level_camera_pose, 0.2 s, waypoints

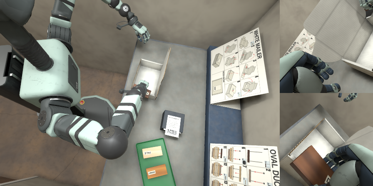R 47 812 353, 0 100 0, 37 0 93, 46, tips 12 8 105, 18 66 105, 3 66 105, -11 66 102. L 59 759 670, 26 95 -17, -77 31 55, 19, tips 13 -24 105, 18 -55 105, 4 -55 105, -10 -56 102. Base. Camera 1744, 5 92 38, 100 -5 0
R512703338500600500537500593046t500500500i500500500m500500500r500500500 L515690418526595483423531555019t500500500i500500500m500500500r500500500 B500500500

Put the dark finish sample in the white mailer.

R516703351501600500531499595031t501521497i499488498m500493499r500497500 L515690417526595483423531555019
